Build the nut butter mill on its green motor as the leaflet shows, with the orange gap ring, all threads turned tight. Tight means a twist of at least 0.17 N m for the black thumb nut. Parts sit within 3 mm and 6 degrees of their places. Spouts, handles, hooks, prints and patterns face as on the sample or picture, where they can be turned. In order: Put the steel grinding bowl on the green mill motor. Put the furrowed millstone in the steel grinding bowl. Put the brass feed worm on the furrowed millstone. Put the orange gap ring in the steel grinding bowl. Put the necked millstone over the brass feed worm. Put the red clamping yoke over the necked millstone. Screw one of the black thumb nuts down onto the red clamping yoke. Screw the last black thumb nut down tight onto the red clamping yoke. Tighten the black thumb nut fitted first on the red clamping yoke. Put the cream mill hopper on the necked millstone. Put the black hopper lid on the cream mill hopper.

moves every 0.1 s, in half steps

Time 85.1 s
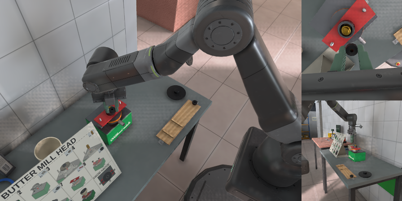C551 R469668377500600500597500522023e536554346

R435512481499470502500
R460528487500478500500
R485532495500488500500
R498522499499494502500
hold
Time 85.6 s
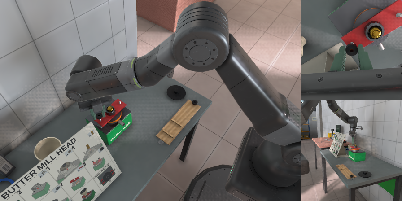C551 R459674374500600500592500539023e529562345

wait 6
R502498501
hold
hold
R502500501
R502506501
R502510501
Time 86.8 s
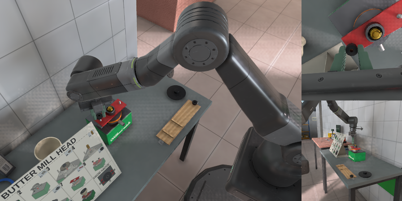C551 R459675375500600500592500539023e529562345

R504510501
R504508501
R502510501
R502510501
R502510501
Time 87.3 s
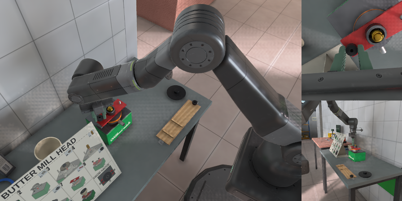C551 R459678375500600500592500539023e527564345

hold
hold
R502504501500544500500
R502504501500586500500
R502504501500604500500
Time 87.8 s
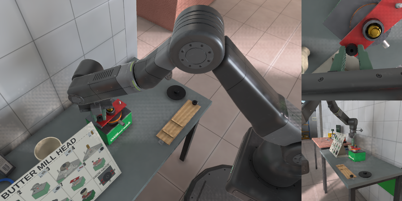C551 R459678375500600500599500510023e527564345

R502504501500606500500
R502504501500608500500
R502504501500608500500
R504504501500608500500
R504504501500608500500
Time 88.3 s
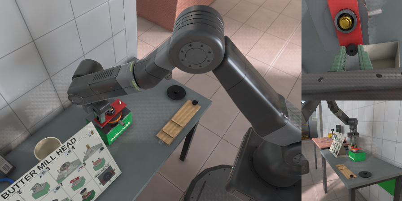C551 R459678375500600500565500424023e527564345

R504504501500608500500
R504504501500606500500
R504504501500606500500
R504504501500608500500
R504504501500608500500
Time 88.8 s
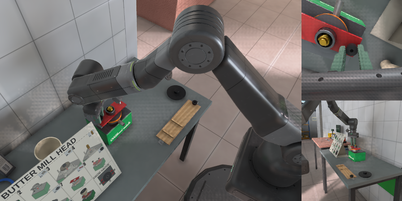C551 R459678375500600500473500404023e527564345

R504504501500608500500
R504506499500608500500
R503506499500608500500
R503506499500606500500
R503506499500606500500
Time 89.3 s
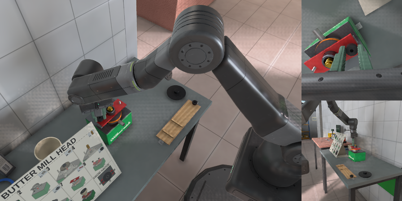C551 R459678375500600500405500468023e527564345

R503506499500608500500
R503506499500608500500
R502506501500608500500
R502506501500608500500
R502506501500606500500
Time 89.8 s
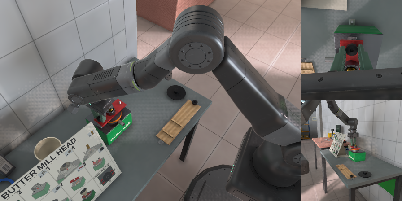C551 R459678375500600500421500561023e527564345

R503506499500606500500
R503506499500608500500
R502506501500600500510
R502506501500564500507
R502506501500526500500
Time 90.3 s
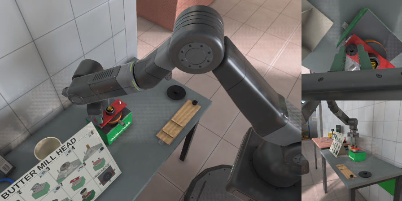C551 R459678375500600500493500600023e527564345

hold
hold
hold
hold
hold
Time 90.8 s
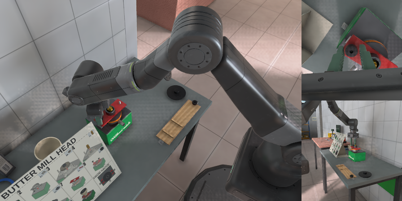C551 R459679375500600500495500600030e527565345

R500498500500458500500
R502498501500414500500
R503498499500396500500
R503498499499396502500
R502498501499396502500
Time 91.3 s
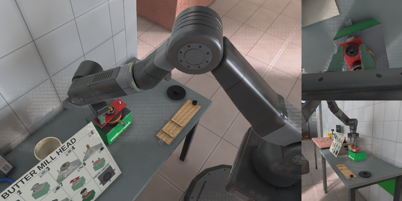C551 R459679375500600500433500574030e527564345

R502498501500396500500
R502498501500396500500
R502498501500396500500
R502498501500396500500
R503498499500394500500
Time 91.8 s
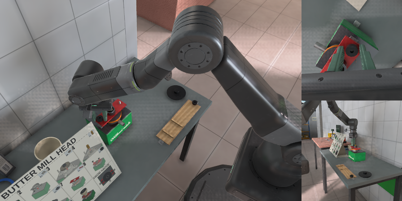C551 R459679375500600500401500488030e527564345

R503498499500394500500
R502498501500396500500
R502498501500396500500
R502498501500396500500
R502498501500396500500
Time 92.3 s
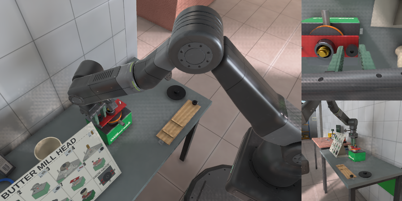C551 R459679375500600500454500411030e527564345

R502498501500396500500
R502498501500396500500
R503498499500396500500
R503498499500394500500
R502498501500394500500
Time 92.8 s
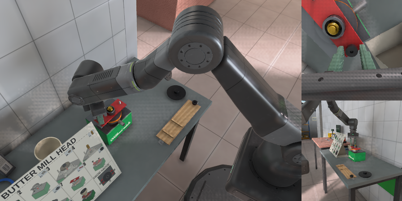C551 R459679375500600500546500411030e527564345

R502496501500396500500
R502498501500396500500
R502498501500396500500
R502498501500396500500
R502498501499396502500
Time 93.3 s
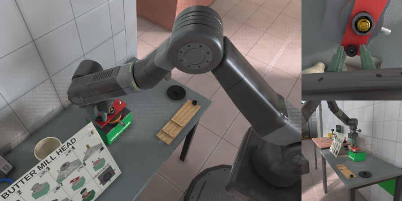C551 R459679375500600500599500487030e527564345

R503498499499396502500
R503498499500396500500
R502498501500396500500
R502498501500394500500
R502498501500402500500
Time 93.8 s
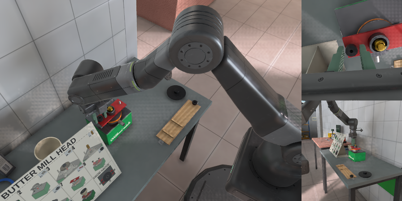C551 R459679375500600500567500574030e527564345

R503498499500438500500
R502498501
hold
R502498501499500502489
hold
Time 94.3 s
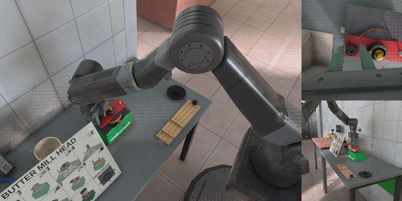C551 R459679375500600500544500590030e527564345

hold
R502498501
hold
R502498501500500500495
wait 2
R502498501500544500500
R502498501500586500500
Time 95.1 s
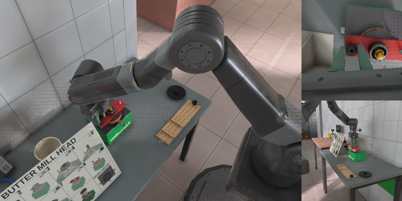C551 R459679375500600500554500584023e527564345

R502498501500602500500
R502498501500604500500
R502498501500604500500
R502498501500604500500
R502498501500604500500
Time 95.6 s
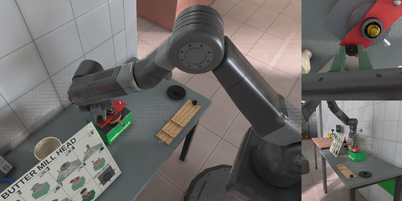C551 R459679375500600500600500504023e527564345

R502498501500606500500
R502498501500606500500
R502498501500604500500
R502498501500604500500
R502498501500604500500
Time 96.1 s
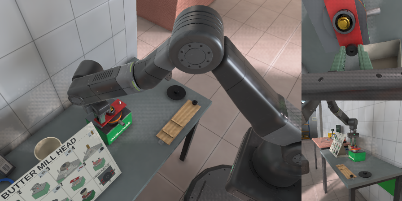C551 R459679375500600500560500420023e527564345

R502498501500604500500
R502498501500604500500
R502498501500606500500
R502498501500606500500
R502498501500604500500
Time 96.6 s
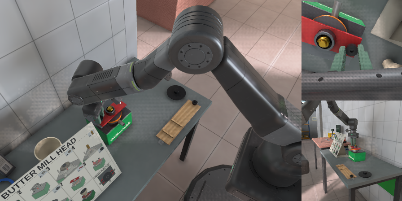C551 R459679375500600500469500405023e527564345

R502498501500604500500
R502498501500604500500
R502498501500604500500
R502498501500604500500
R502498501500606500500
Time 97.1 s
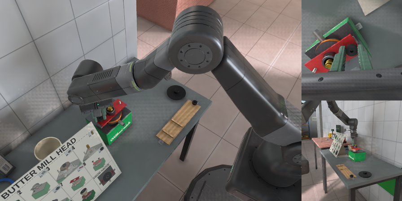C551 R459679375500600500404500471023e527564345

R502498501502606501500
R502498501502604501500
R502498501500604500500
R502498501500604500500
R502498501500604500500
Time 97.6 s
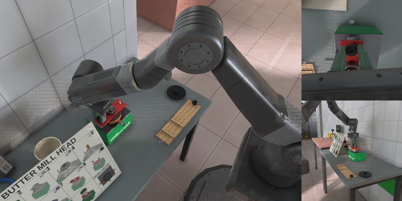C551 R459679375500600500421500562023e527564345

R502498501500604500500
R502498501502606501500
R502498501502598501510
R502498501500562500507
hold
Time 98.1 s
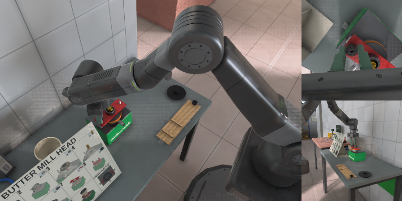C551 R459679375500600500494500600027e527564345

hold
R503500499502500501500
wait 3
R502498501
hold
hold
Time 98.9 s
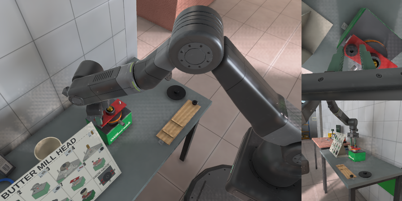C551 R459679375500600500495500600030e527564345

R502498501500458500500
R502498501500414500500
R502498501500396500500
R503498499500396500500
R503498499500396500500
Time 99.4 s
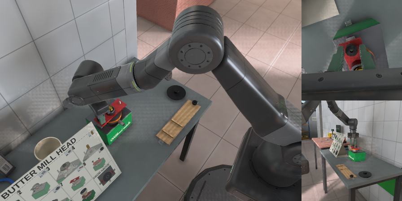C551 R459679375500600501433499574030e527564345

R502498501500396500500
R502498501500396500500
R502498501500396500500
R502498501500394500500
R502498501500394500500
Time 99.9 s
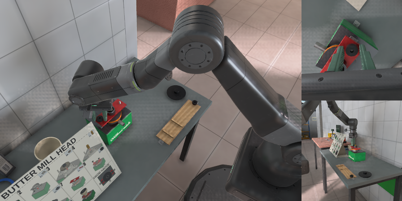C551 R459679375499600500401500487030e527564345

R502498501500396500500
R503498499500396500500
R503498499501396498500
R502500501501396498500
R502500501500396500500
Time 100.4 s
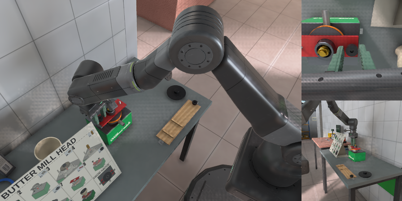C551 R459679375500600500454500411030e527564345

R502498501500396500500
R502498501500396500500
R502498501500396500500
R502498501500396500500
R503498499500394500500
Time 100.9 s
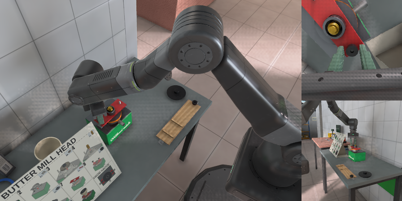C551 R459679375500600500546500411030e527564345

R503498499500394500500
R502498501500396500500
R502498501500396500500
R502500501500396500500
R503498499500396500500
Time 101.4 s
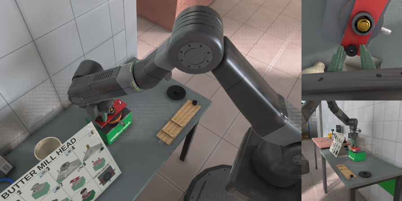C551 R459679375500600500599500487030e527564345

R502498501500396500500
R502498501500396500500
R502498501500396500500
R502498501499396502500
R503498499499402502500
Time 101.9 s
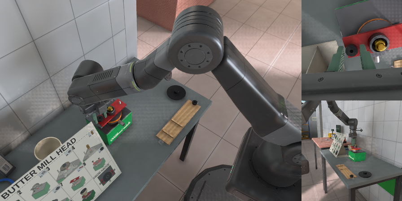C551 R459679375500600500567500574030e527564345

R502498501500438500500
R500498500500476500500
hold
R503498499500500500489
hold
hold
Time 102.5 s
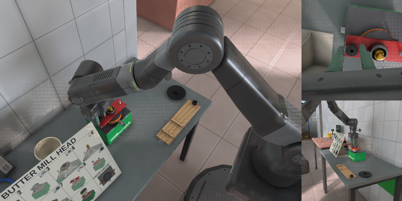C551 R459679375500600500544500590030e527564345

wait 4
R502500501500500500495
hold
hold
R502500501500544500500
R502500501500586500500
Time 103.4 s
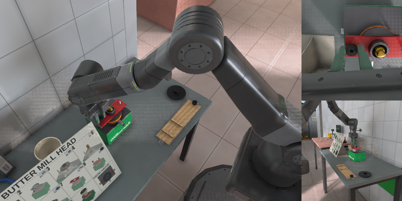C551 R459679375500600500562500578023e527564345

R502500501500604500500
R502500501500604500500
R502500501500604500500
R502500501500604500500
R502500501500604500500
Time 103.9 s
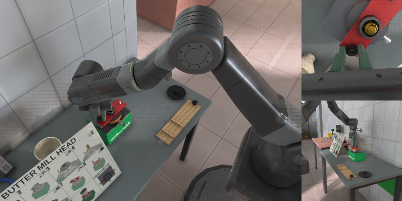C551 R459679375500600500600500494023e527564345

R502500501500604500500
R502500501500604500500
R502500501500606500500
R502500501500606500500
R502500501500604500500
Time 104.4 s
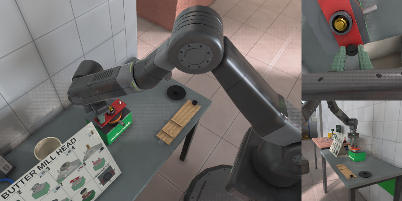C551 R459679375500600500552500415023e527564345

R502500501500604500500
R502500501500604500500
R502500501500604500500
R502500501500604500500
R502500501500606500500
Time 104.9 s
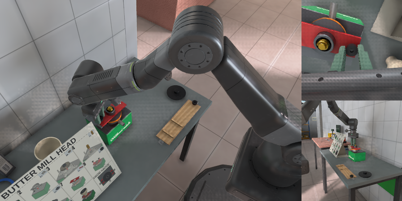C551 R459679375500600500460500408023e527564345

R502500501500606500500
R502500501500604500500
R502500501500604500500
R502500501500604500500
R502500501500604500500
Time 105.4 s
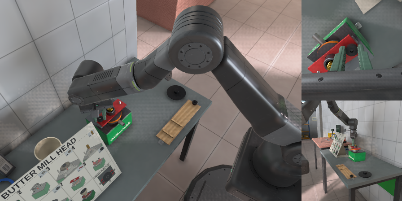C551 R459679375500600500402500480023e527564345

R502500501500604500500
R502500501500606500500
R502500501500606500500
R502500501500604500500
R502500501500604500500
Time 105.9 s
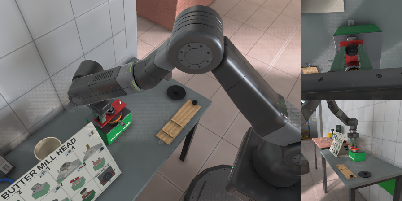C551 R459679375500600500428500569023e527564345

R502500501500604500500
R502500501500604500500
R502500501500598500510
R502500501500562500507
R502500501500524500500
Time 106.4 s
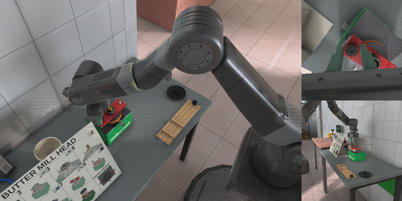C551 R459679375500600500495500600033e527564345

hold
hold
hold
hold
hold
R502498501500456500500
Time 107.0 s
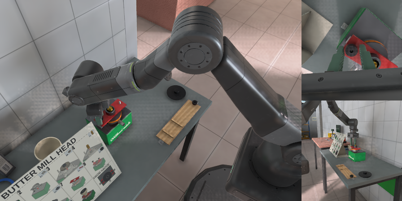C551 R459679375500600500492500600030e527564345

R502498501500414500500
R503498499500396500500
R503498499500396500500
R502498501500394500500
R502498501500394500500
